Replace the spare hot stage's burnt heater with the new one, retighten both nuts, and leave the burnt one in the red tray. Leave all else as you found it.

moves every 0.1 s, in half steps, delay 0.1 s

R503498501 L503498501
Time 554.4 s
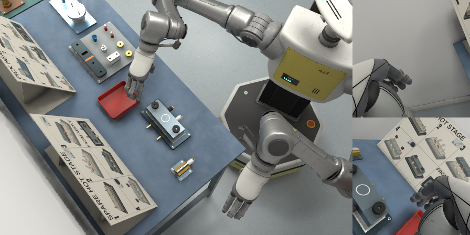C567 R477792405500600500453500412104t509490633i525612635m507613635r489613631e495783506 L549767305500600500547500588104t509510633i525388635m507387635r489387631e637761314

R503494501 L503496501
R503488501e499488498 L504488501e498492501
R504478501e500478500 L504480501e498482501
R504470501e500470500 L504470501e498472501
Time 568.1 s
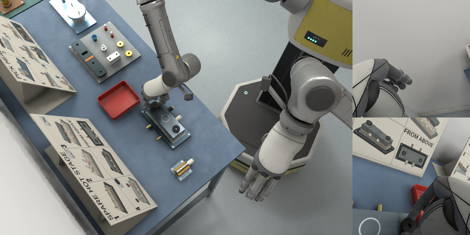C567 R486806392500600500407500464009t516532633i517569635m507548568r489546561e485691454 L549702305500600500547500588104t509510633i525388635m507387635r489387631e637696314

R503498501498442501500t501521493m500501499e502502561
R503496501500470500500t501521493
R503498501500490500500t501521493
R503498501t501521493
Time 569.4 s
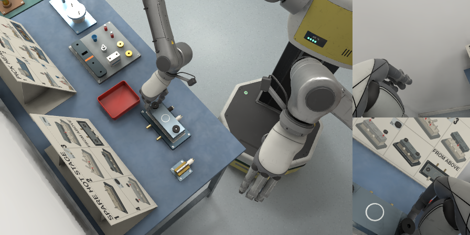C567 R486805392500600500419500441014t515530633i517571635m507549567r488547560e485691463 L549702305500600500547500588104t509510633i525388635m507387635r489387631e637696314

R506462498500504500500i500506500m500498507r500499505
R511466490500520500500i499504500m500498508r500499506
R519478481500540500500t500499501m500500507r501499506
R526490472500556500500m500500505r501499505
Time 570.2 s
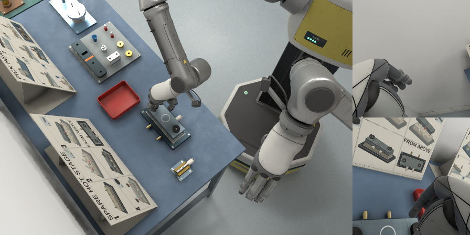C567 R493798383500600499400500497022t514524634i516578635m507547579r489543571e485691444 L549702304500600500547500588104t509510633i525388635m507387635r489387631e637696314

R534500465503572501500
R534500465500570500500
R534500465500570500500
R533500467502568499500
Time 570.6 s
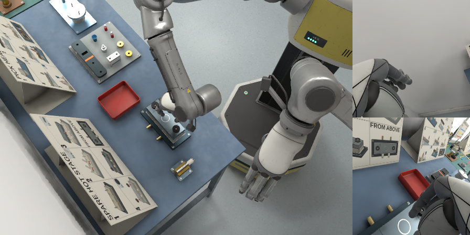C567 R500798376500600499413500549022t514524634i516578635m507547580r489543571e488697424 L549702305500600500547500588104t509510633i525388635m507387635r489387631e637696314

R529502469500562500500
R522516478500546500500
R514528487500528500500
R508530493500512500500
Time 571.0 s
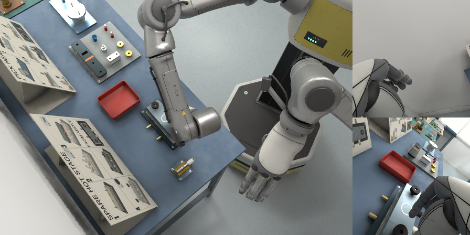C567 R505801370500600500439500580022t514524634i516578635m507547580r489543571e491704414 L549702304500600500547500588104t509510633i525388635m507387635r489387631e637696314

R506526498e506518485
R503516501e505506490
hold
R503498501500500500500
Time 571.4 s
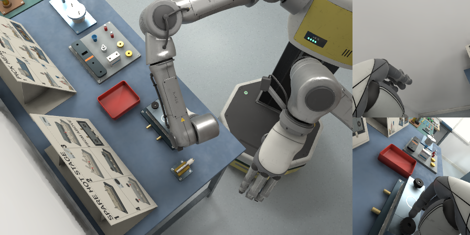C567 R506806369500600500442499581022t514524634i516577635m507547580r489543571e493708410 L549702305500600500547500588104t509510633i525388635m507387635r489387631e637696314

hold
R503498501t500502500
Rt501505500i500496500
Rt501505500
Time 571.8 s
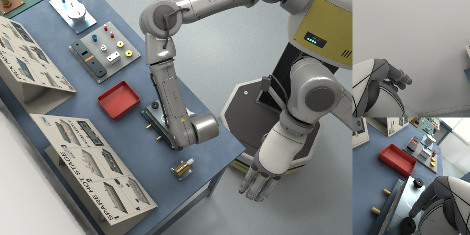C567 R506806369500600500442500582021t514525634i516578635m507547580r489543571e493708410 L549702305500600500547500588104t509510633i525388635m507387635r489387631e637696315

Rt501505500i500496500
Rt501504500i500496500
Rt501504500i500496500
Rt500499500i500496500
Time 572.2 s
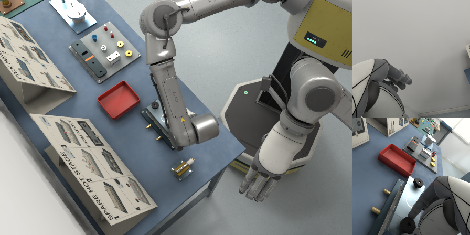C567 R506806369500600500442500581013t515530634i516573635m507547580r489543571e493708410 L549702305500600500547500588104t509510633i525388635m507387635r489387631e637696315

Ri500496500
Rt501509498i501492498m500500499r500500499
Rt502519495i503483495m500500497r500500497
R503498501500496500500t503527491i504476491m500500496
R503498501498478501500t502525491r500500497
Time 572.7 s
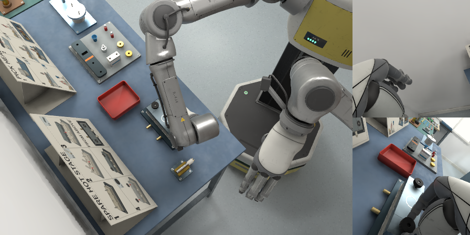C567 R506806369500600501442500581010t515532634i517570635m507547578r489543569e493708410 L549702305500600500547500588104t509510633i525388635m507387635r489387631e637696315

R500498500498454501500t502525491m500500497r500500497
R500496500500428500500t502524491i504476491m500500497r500500497
R498496501500410500500t502524492i504477492m500500497r500501497
R500496500498402501500t502524491i504476491m500500497r500501497
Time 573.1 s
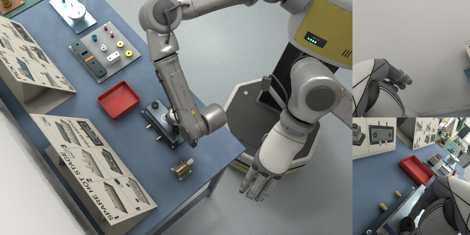C567 R506806370500600500414500551009t516533634i516569635m507547574r489544566e492705412 L549702305500600500547500588104t509510633i525388635m507387635r489387631e637696315

R500496500498404501500t502525491m500500497r500501497
R501496497500422500500t502525491m500500497r500501497e491472530
R502496499500444500500t502525491m500501497
R504496499498470501500t502525491r500501498
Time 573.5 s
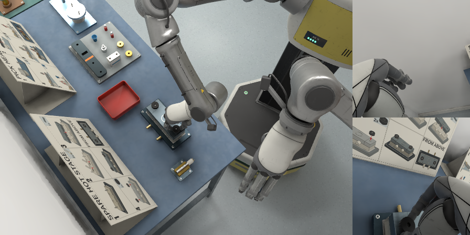C567 R505806370500600501401501489009t516533634i516569635m507547570r489545562e490698419 L549702305500600500547500588104t509510633i525388635m507387635r489387631e637696315

R504498499498490501500t502525491m500501498r500501499
Rt502524491r500501499
Rt502524491
Rt501519494i503482494
R503496497t500506499i501494499
Rt500499500i500501500
R504496499
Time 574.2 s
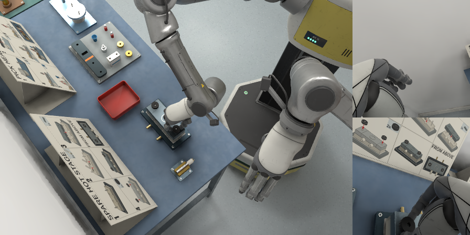C567 R505806370500600500402500480011t516532634i516570635m507548567r489546560e489696422 L549702305500600500547500588104t509510633i525388635m507387635r489387631e637696314

R502496499t500500499
R503494501i500500499
R503490501t500498500i500502500
R503476503i501503500
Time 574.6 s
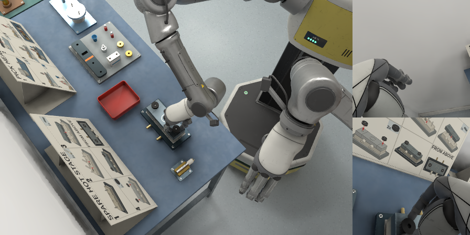C567 R505805369500600500402500480014t515530634i516572635m507548567r489546560e489696422 L549702304500600500547500588104t509510633i525388635m507387635r489387631e637696314

R503464508500504500500t500498500
R501466516498518501500t500498500i500501500m500499504r500498504
R499478528494536500500m500498507r500499506
R497490541492550501500m499499509r500499506
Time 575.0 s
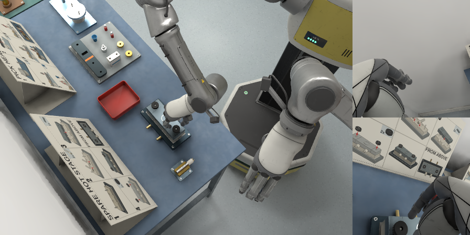C567 R505799371500600499401500486017t515528634i517575635m507548568r489546561e489693425 L549702305500600500547500588104t509510633i525388635m507387635r489387631e637696314

R495498553492560501500m499500507r500499506e496512506
R496500556490566501500m500501505r500499505
R498500556491568503500
R498502556491568505500m500500502
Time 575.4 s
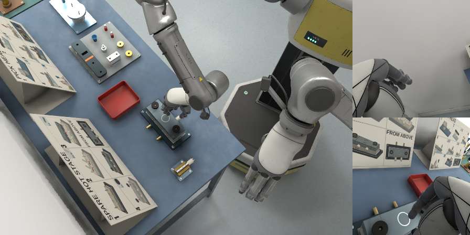C567 R504798381498600491404500529018t515527634i516575635m507547578r489544569e487695428 L549702305500600500547500588104t509510633i525388635m507387635r489387631e637696314

R497504554493566504500r500499501
R496520544496554506500
R493536530496540506500
R494550513499522503500
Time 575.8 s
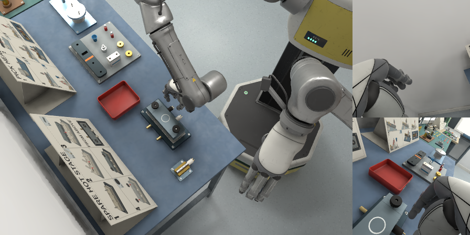C567 R502801392489599488428500569018t515527634i516575635m507547580r489543571e486700431 L549702305500600500547500588104t509510633i525388635m507387635r489387631e637696314

R493554498500508500500e504536475
R496544493e505528477
R497528497e503518484
R500512500e501508491
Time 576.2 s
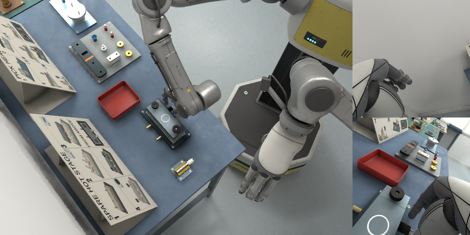C567 R500812392487599489436500577018t515527634i516575635m507547580r489543571e486707427 L549702304500600500547500588104t509510633i525388635m507387635r489387631e637697315

R503502501e501504496
hold
hold
Rt500501500
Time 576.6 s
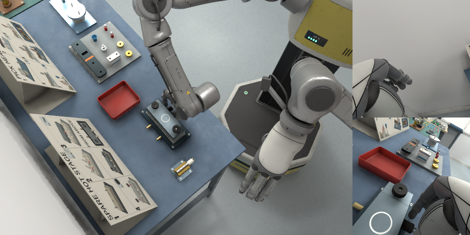C567 R500814392487599489435500576018t515527634i516575635m507547580r489543571e486708426 L549702305500600500547500588104t509510633i525388635m507387635r489387631e637696314

Rt501504500i500496500
hold
Rt501503500i500496500
Rt501503500i500496500
Ri500496500
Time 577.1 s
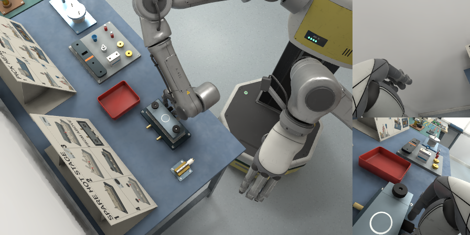C567 R500814392487599489435500576012t515531634i517572635m507547580r489543571e486708426 L549702305500600500547500588104t509510633i525388635m507387635r489387631e637696314

Rt500503500i500496500
Rt500503500i500496500
Ri500496500
Rt500503500i500496500
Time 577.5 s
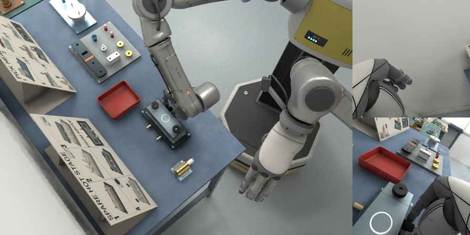C567 R500814392487599489435500576006t516534634i517567635m507547580r489543571e486708426 L549702305500600500547500588104t509510633i525388635m507387635r489387631e637696314

Rt500503500i500495500
Rt499500500i500499500
Rt500507498i501492497m500500499r500501499
Rt501515495i502485494m500500497r500500497
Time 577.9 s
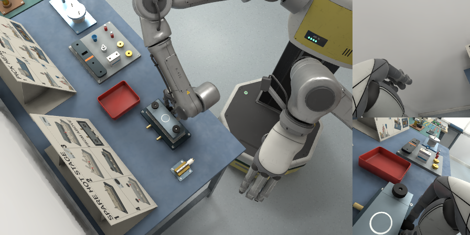C567 R500814392487599489435500576004t516535634i517564636m507547580r489543571e486708426 L549702305500600500547500588104t509510633i525388635m507387635r489387631e637696314

Rt502519493i503482492m500500496
Rt502519493i503483493r500500497
Rt501519493i503482493m500500497r500500497
R506496504t501518494m500500497r500500497
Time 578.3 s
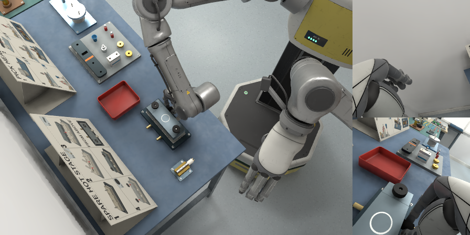C567 R500814392487599489435500576002t516537634i517563635m507547576r489543568e486708426 L549702305500600500547500588104t509510633i525388635m507387635r489387631e637696314

R511496509t501518494m500500497r500501497
R518496515t501518494m500500497r500501497
R522498520t501518494m500500497r500501497
R527498522t501519494m500500497r500501497
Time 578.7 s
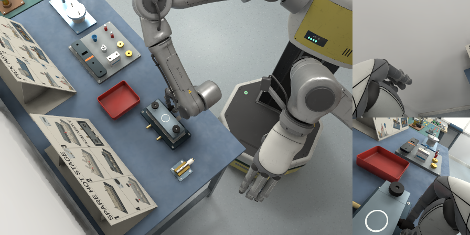C567 R502813394487598489435500576002t516537634i517563635m507547573r489544564e486708427 L549702305500600500547500588104t509510633i525388635m507387635r489387631e637696314

R531498523t501519494m500500497
R534498526t501519493m500501497r500501498
R535494528t501518493r500501499
R535482528t501518493r500501499
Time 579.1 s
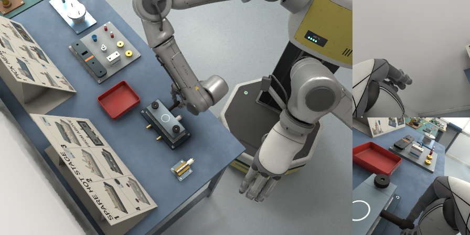C567 R508813399487598488435500576002t516537634i517563635m507548569r489545561e486710427 L549702305500600500547500588104t509510633i525388635m507387635r489387631e637696314

R530464526t501518494
R512436517t501518494
R484418510t501518494
R441440506t501518494
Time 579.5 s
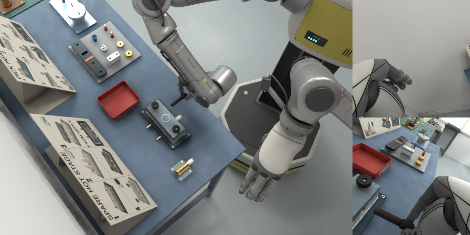C567 R513806404487598488435500576003t516537634i517563635m507548568r489546560e485706429 L549702305500600500547500588104t509510633i525388635m507387635r489387631e637696314

R403474506t501519494
R384492508t501519494
R382496507t501519493e499478566
R382496507t501518493e503482552
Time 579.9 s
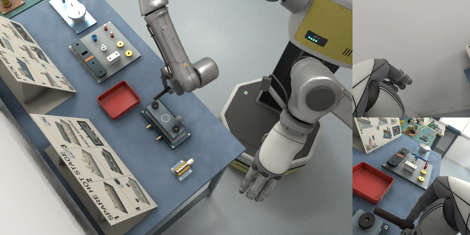C567 R494798405488599489435500576003t516537634i517563635m507548568r489546560e484696447 L549702305500600500547500588104t509510633i525388635m507387635r489387631e637696314

R384494506t501518493
R386494508t501518494
R393498507t501518494
R418518507t501518494
